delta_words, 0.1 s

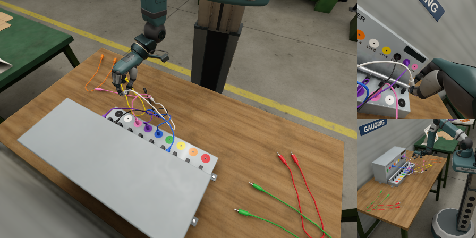R -203 461 425, -24 89 -39, -69 -44 -58, 2, tips 16 34 124, 16 58 125, 7 45 65. Camera 1447, -1 83 55, 100 1 0

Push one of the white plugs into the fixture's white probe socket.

R left 2 down 4 near 11 tipnear 6 cw 4 tipright 6 close 2t501506498i501494498m500500500
